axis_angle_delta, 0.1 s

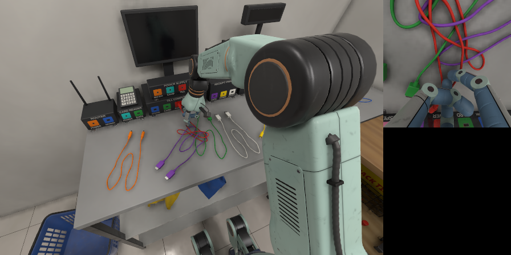R 539 23 20, 5 16 -99, 30 94 17, 16, tips 0 28 102, 8 5 147, -9 5 147. Base. Head -21 47. Camera 90 182 490, 64 -24 -73, -35 -94 0

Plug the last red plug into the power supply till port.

position: -0.1 0.0 -0.5; thumb: 0.0 0.0 0.0; index: 0.0 0.0 0.0; middle: 0.0 0.0 0.0
base: 0.0 0.0 0.0
